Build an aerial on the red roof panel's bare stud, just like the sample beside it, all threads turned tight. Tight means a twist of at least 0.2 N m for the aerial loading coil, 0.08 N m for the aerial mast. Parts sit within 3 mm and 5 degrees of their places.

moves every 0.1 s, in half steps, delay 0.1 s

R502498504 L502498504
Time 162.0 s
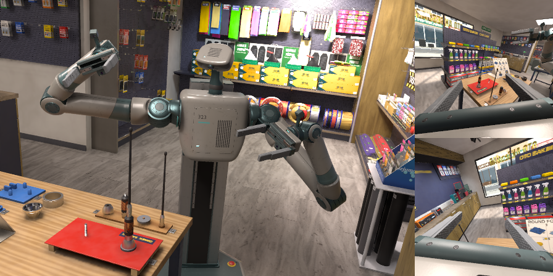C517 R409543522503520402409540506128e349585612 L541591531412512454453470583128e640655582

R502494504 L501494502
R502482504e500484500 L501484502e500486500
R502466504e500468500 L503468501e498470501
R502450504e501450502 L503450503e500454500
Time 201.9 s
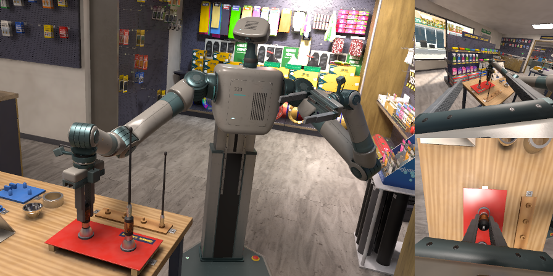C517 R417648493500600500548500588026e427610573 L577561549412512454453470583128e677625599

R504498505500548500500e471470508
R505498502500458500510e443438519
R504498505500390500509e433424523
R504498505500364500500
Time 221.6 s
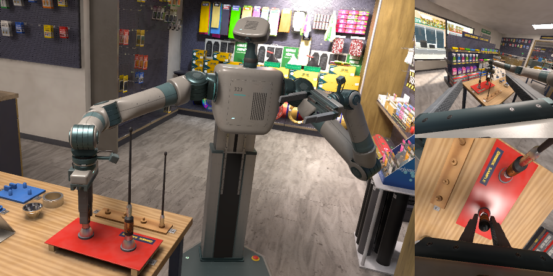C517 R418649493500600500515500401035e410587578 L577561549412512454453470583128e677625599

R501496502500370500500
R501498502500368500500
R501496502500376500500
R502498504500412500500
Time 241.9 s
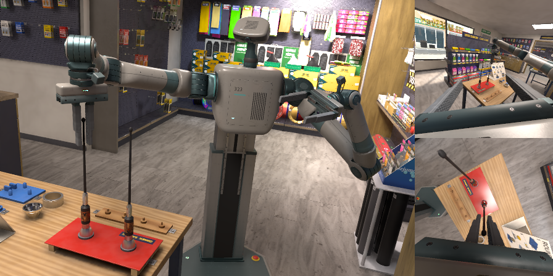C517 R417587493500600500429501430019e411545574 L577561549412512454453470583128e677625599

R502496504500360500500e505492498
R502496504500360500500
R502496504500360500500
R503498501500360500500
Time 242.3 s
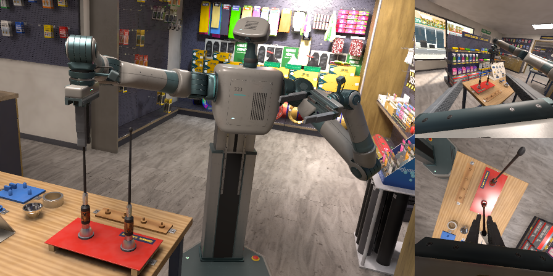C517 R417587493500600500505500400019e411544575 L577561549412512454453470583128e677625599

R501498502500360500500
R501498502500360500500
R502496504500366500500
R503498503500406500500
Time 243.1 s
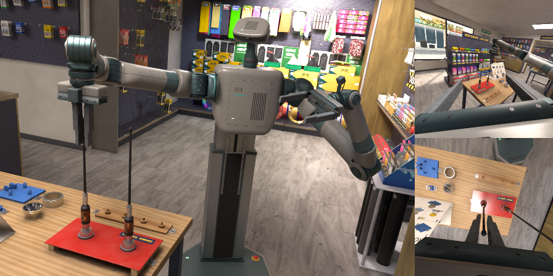C517 R418587493500600500597500474019e411545574 L577561549412512454453470583128e677625599

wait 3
R502498504
hold
hold
R502496504500546500481
R502496504500594500500
R502496504500630500500
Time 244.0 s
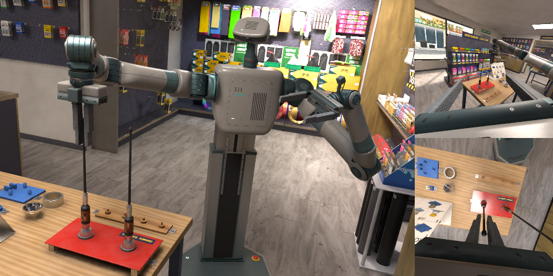C517 R417587493500600500595500469009e411545574 L577561549412512454453470583128e677625599

R502496504500638500500e504496494
R502496504500640500500
R502496504500640500500
R502496504500640500500
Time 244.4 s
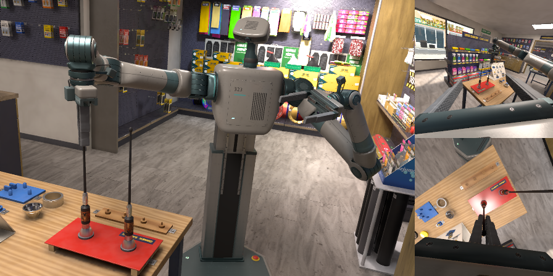C517 R418587493500600500545500411009e411545575 L577561549412512454453470583128e677625599

R502496504500640500500
R502496504500642500500
R502496504500642500500e505494496
R502496504500642500500
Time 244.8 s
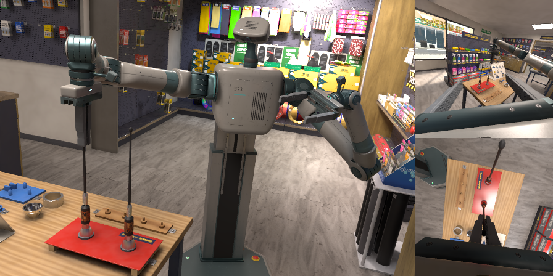C517 R418587493500600500464500407009e411545575 L577561549412512454453470583128e677625599

R502498504500640500500
R502498504500640500500
R502498504500640500500
R501498506500640500500
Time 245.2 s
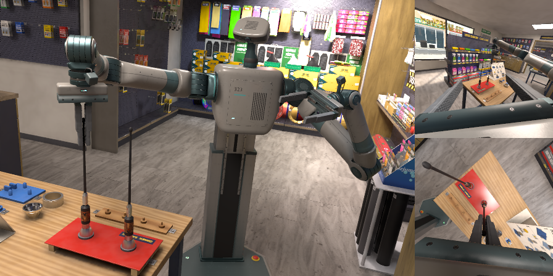C517 R418587493500600500407500464009e411544575 L577561549412512454453470583128e677625599

R501498506500640500500
R502498505500640500500
R502498504500642500500e505494496
R502498504500642500500
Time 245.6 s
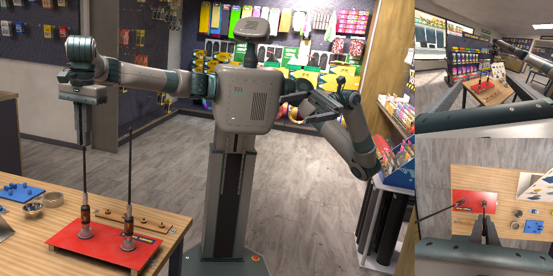C517 R418587493500600500411500545009e411545575 L577561549412512454453470583128e677625599

R502498504500640500500
R502498504500640500500
R502498504500640500500
R502498505500640500500
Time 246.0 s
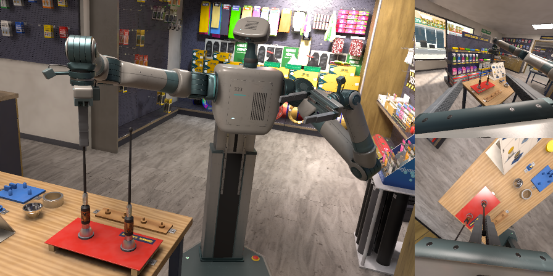C517 R417588493500600500474500597009e411544575 L577561549412512454453470583128e677625599

R502498505500640500500
R502498505500640500500
R502498504500626500500
R502498504500548500500e506494493
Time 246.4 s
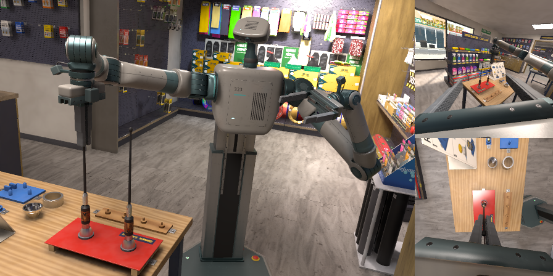C517 R417588493500600500554500584009e411545575 L577561549412512454453470583128e677625599

R502498504500458500510
R502498504500392500509
R502496504500366500500
R503496503500360500500
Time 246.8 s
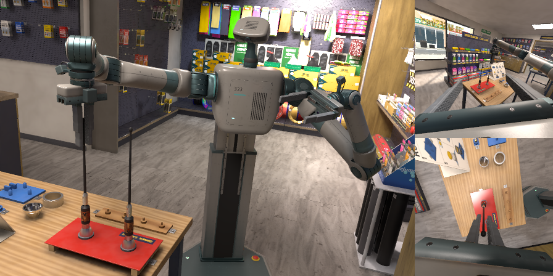C517 R417588493500600500554500584018e411544575 L577561549412512454453470583128e677625599

R503496503498358501500
R503498503498360501500
R502498504498360501500
R502498504500360500500
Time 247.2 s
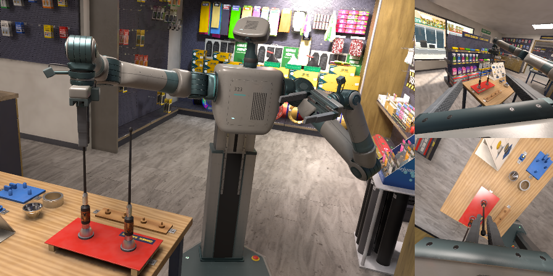C517 R417588493500600500474500597018e411545575 L577561549412512454453470583128e677625599

R502496504500360500500e505494498
R503496501500360500500
R503496501498360501500
R503496503500358500500
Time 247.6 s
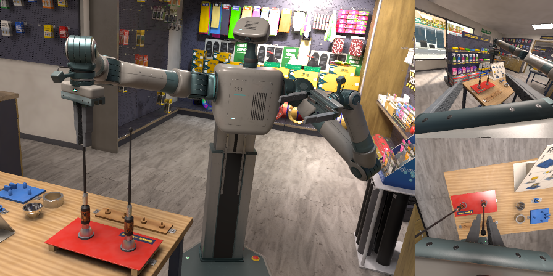C517 R417588493500600500411500546018e411544575 L577561549412512454453470583128e677625599

R502498504500358500500
R502498504500360500500
R502498504500360500500
R502496504500360500500
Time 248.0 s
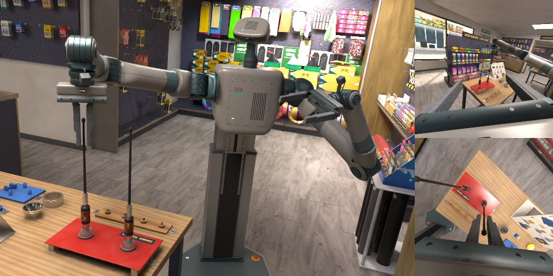C517 R417588493500600500407500464018e411545575 L577561549412512454453470583128e677625599

R502496504500360500500
R502496504499360498500
R503498503499360498500e504496498
R502498504500360500500
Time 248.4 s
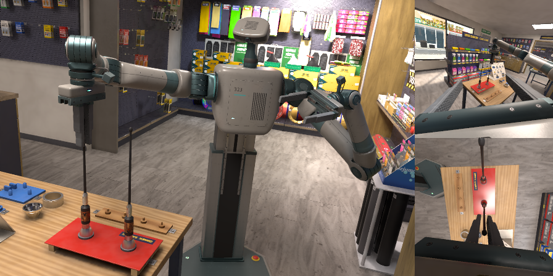C517 R417588493500600500464500407018e411545575 L577561549412512454453470583128e677625599

R502496504498360501500
R502496504500358500500
R503498501500358500500
R503498501500360500500
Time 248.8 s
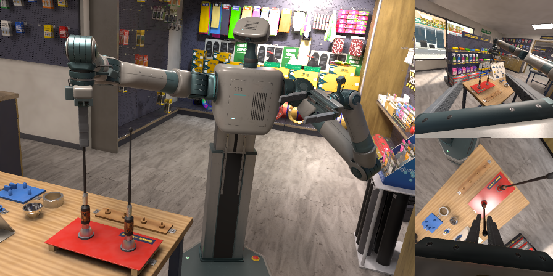C517 R417587493500600500545500411018e411545575 L577561549412512454453470583128e677625599

R501498502500368500500
R502496504500406500500
hold
R503496503498484501500
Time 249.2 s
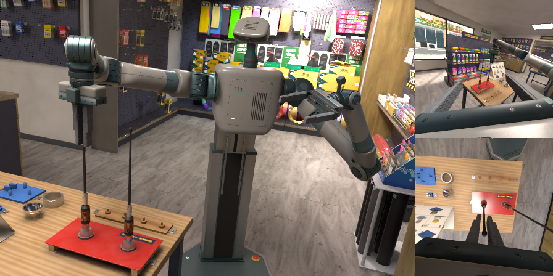C517 R417588493500600501594500467018e411545574 L577561549412512454453470583128e677625599

hold
hold
R502498504500548500482
R502498504500594500500e504494498
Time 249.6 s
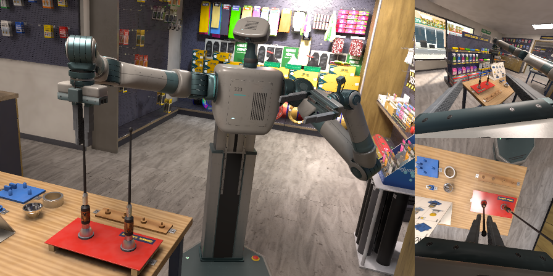C517 R417588493500600500597500474018e411545575 L577561549412512454453470583128e677625599

R502498504500630500500
R502498504500638500500
R502498504500640500500
R502498504500640500500
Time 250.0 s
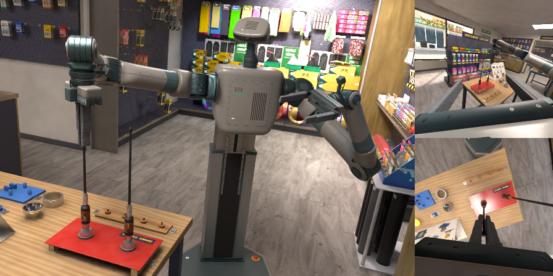C517 R418588493500600500563500422009e411544575 L577561549412512454453470583128e677625599

R502498504500640500500
R500498504500640500500
R500498504500642500500
R500498504500642500500e504496498
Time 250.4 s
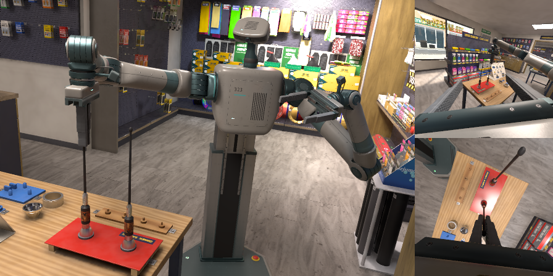C517 R418588493500600500484500401009e411545575 L577561549412512454453470583128e677625599

R502498504500640500500
R502498504500640500500
R502498504500640500500
R500498504500642500500
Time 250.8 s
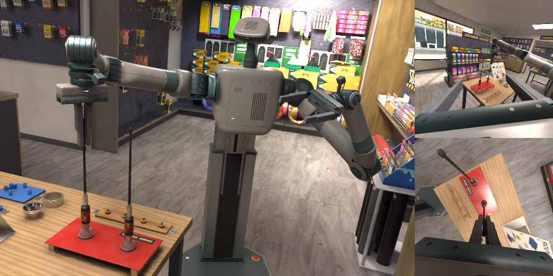C517 R418588493500600501416500446009e411544575 L577561549412512454453470583128e677625599

R500498504498640501500
R501498506498640501500
R502498505498640501500
R502498505500642500500e503496497
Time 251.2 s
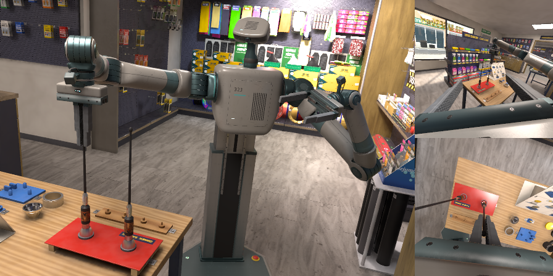C517 R417588493500600500403500526009e411545575 L577561549412512454453470583128e677625599

R502498505500642500500
R502498505500640500500
R502498505500640500500
R502498504501640502500
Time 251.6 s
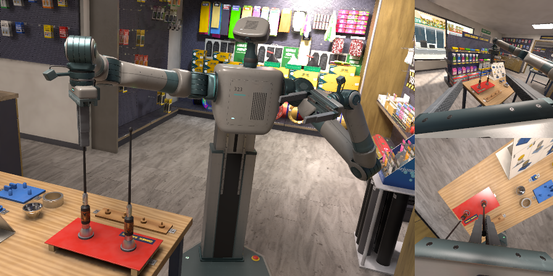C517 R417588493500600500455500589009e411544575 L577561549412512454453470583128e677625599

R502498504501640502500
R502498504501640502500
R502498504500640500500e504496498
R502498504500626500500
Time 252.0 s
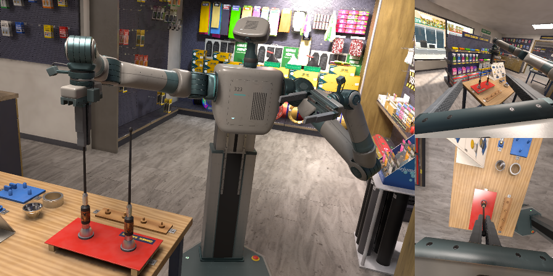C517 R417588493500600500536500593009e411545575 L577561549412512454453470583128e677625599

R502498504500548500500
R502498504500458500510
R502498504500392500509
R503498503498366501500
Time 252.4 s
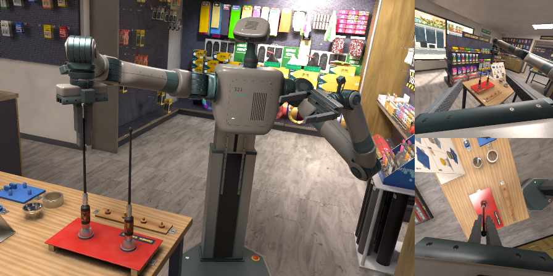C517 R417588493500600500568500573019e411544575 L577561549412512454453470583128e677625599

R503498503498360501500
R503498503498360501500
R502496504500360500500
R502496504500360500500e506496493
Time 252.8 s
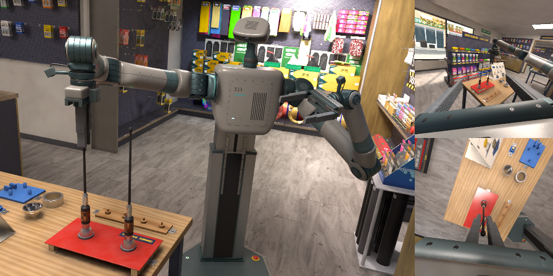C517 R417588493500600500495500600018e411545575 L577561549412512454453470583128e677625599

R501496502500358500500
R503496501498358501500
R503498503498360501500
R503498503500360500500
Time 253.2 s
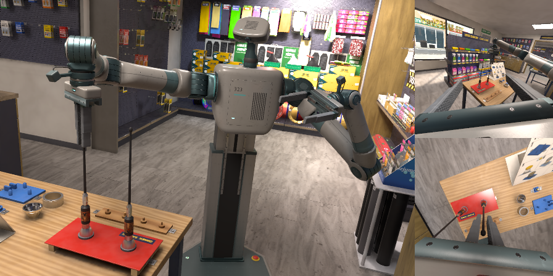C517 R417588493500600500422500563018e411545575 L577561549412512454453470583128e677625599

R502498504500360500500
R502496504500360500500
R502496504500360500500e505496496
R502496504500360500500
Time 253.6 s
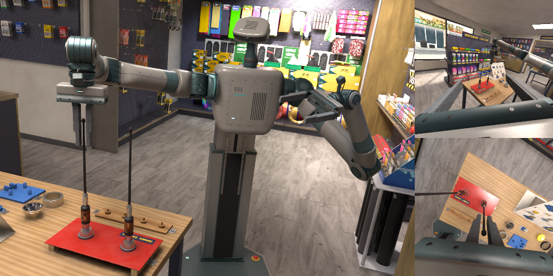C517 R417588493500600500401500484018e411545575 L577561549412512454453470583128e677625599

R503496503500360500500
R503498503500360500500
R503498503500358500500
R501498502500358500500
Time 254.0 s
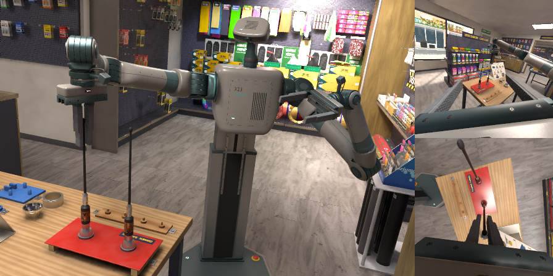C517 R417588493500600500445500416018e411545575 L577561549412512454453470583128e677625599

R502498504500360500500
R502496504500360500500
R502496504500360500500e505494496
R502496504500360500500
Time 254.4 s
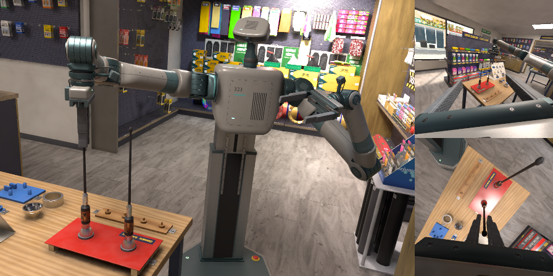C517 R417588493500600500526500403018e411545575 L577561549412512454453470583128e677625599

R502496504500360500500
R502498504500368500500
R503498501500406500500
R503498501500450500500
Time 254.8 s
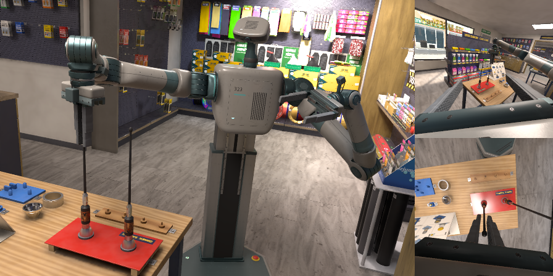C517 R417588493500600500589500453018e411545575 L577561549412512454453470583128e677625599

hold
hold
hold
R502496504500546500482
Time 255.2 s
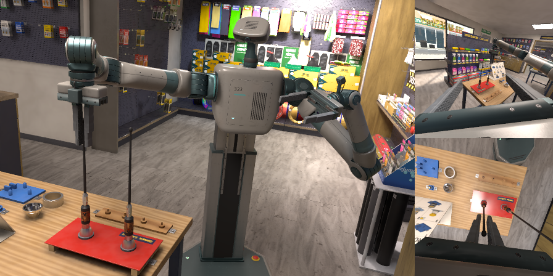C517 R417588493500600500597500474018e411545575 L577561549412512454453470583128e677625599

R502498504500594500500
R502498504500630500500
R502498504500640500500
R502498504500640500500e505494496
